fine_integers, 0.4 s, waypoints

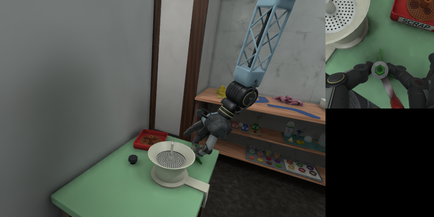R 583 119 841, 29 38 -88, 80 -60 0, 19, tips 0 -23 175, 30 106 171, 0 19 177, -30 106 171. Base. Camera 220 613 1216, 73 -60 -33, -62 -78 6
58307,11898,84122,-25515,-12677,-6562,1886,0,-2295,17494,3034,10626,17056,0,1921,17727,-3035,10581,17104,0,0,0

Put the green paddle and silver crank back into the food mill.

58250,12461,89517,-25515,-12678,-6565,388,0,546,16177,3034,9913,17500,0,-2348,15243,-3034,9786,17474,-22,1,-1
